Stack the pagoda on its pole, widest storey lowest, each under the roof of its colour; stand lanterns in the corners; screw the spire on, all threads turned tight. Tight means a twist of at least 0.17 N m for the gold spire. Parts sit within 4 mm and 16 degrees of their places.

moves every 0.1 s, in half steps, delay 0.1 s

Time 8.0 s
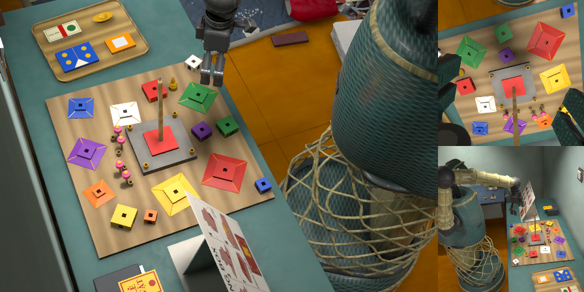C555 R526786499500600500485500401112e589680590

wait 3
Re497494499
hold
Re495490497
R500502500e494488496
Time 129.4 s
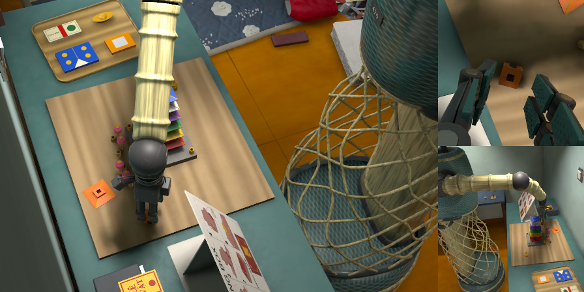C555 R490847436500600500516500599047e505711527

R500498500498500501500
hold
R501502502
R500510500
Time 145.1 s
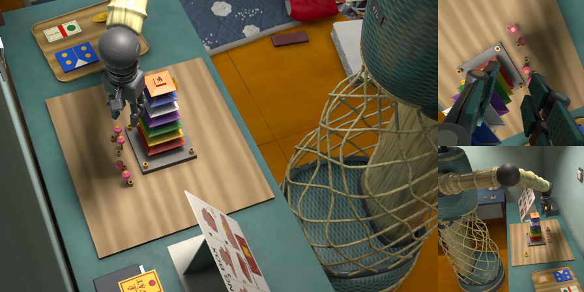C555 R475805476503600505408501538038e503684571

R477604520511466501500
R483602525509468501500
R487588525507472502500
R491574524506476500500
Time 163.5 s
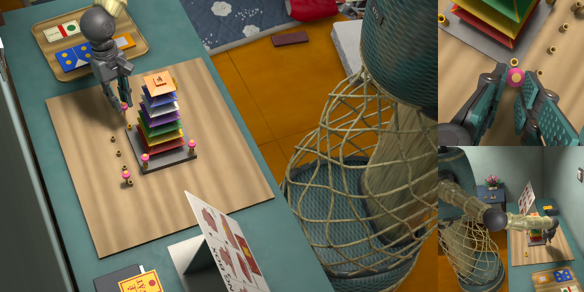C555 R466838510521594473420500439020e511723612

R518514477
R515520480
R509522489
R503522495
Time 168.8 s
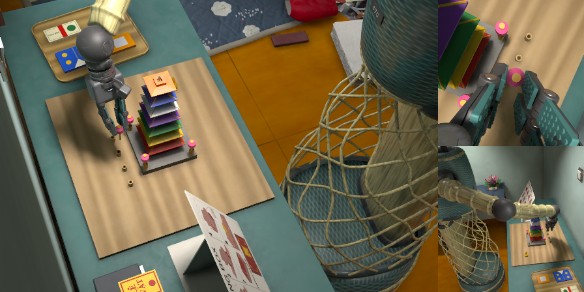C555 R466829488517594470414499448020e505718596

R532486597499524498500
R546496590499524498500
R562510581501524497500
R573520569502522499500
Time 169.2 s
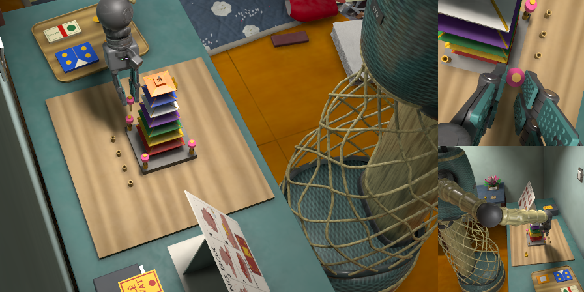C555 R474826509511594467406499466020e513712618

R581528555500520500500
R586534545499518498500
R581536535501516497500
R566532523502514499500
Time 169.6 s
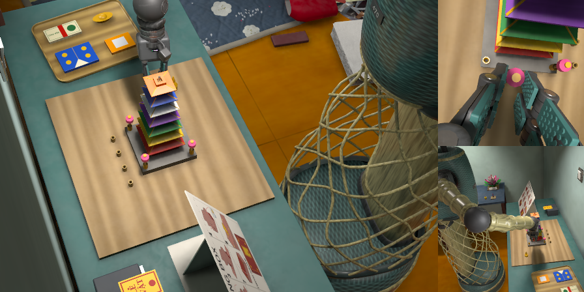C555 R492833521506594466402500481020e521710632

R549524514500508500500
R530516507499504498500
R513508502
R504502501500502500500
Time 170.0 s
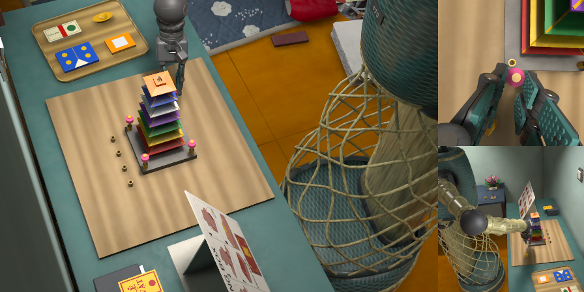C555 R501838524505594466401500487020e524711636

hold
hold
R502502487
R504506473
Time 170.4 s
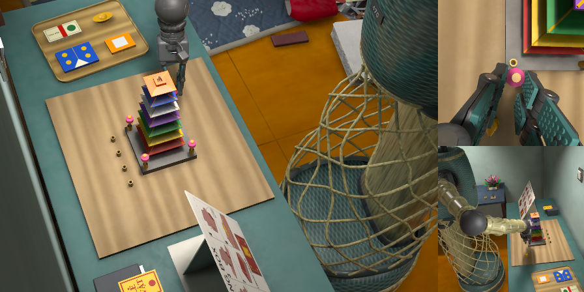C555 R501838524504594466401500487020e524711637

R503514472e483514474
R503520478e487516479
R503522489e491516486
R501520496e494514487
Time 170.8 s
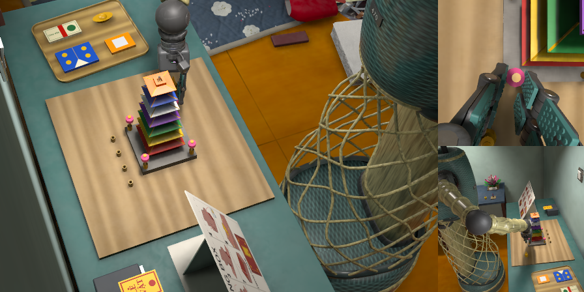C555 R502841518504594466401500487020e521713632

R502522499e498518494
R499514498500500500510
R500512500
hold
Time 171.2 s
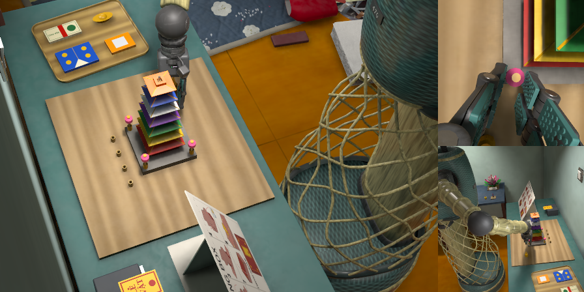C555 R502846518505594466401500487029e520716630

hold
R502498499
hold
hold
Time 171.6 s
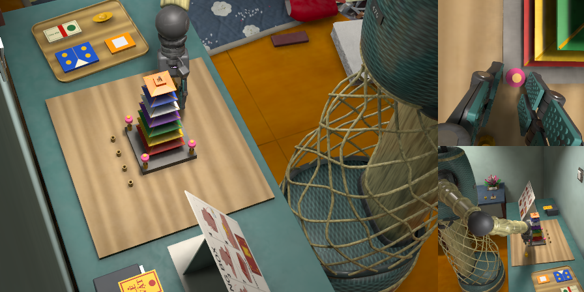C555 R502846518504594466401500487030e520716630

hold
R500482500
R500464500
R500450500
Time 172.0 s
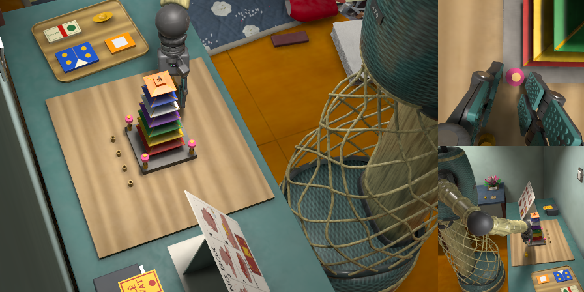C555 R502843518504594466401500487030e520715630

R501448504504498501500
R498464520513492502500
R500488538522486503500
R497510556527482504500e496482493
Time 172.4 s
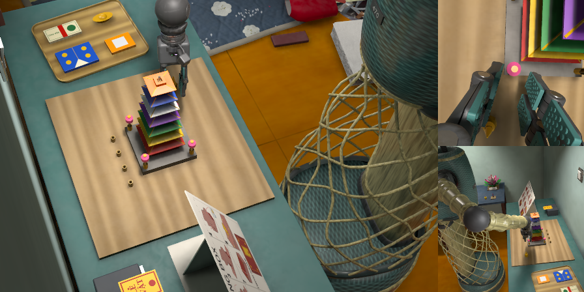C555 R502835522504596472401500483030e522708633

R497524568529482505511
R496528573528484508500
R496526566525484506500
R497518549518488505500
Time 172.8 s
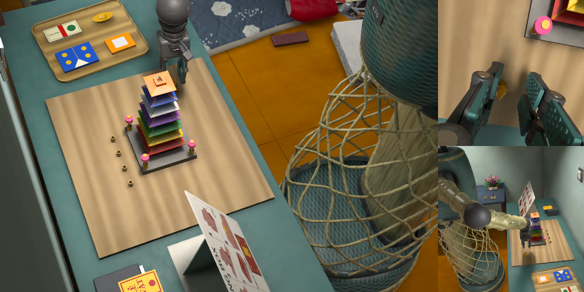C555 R501839536502600492404499471030e521705631

R497510528512494504500
R500506513507498502500
R501502504
hold
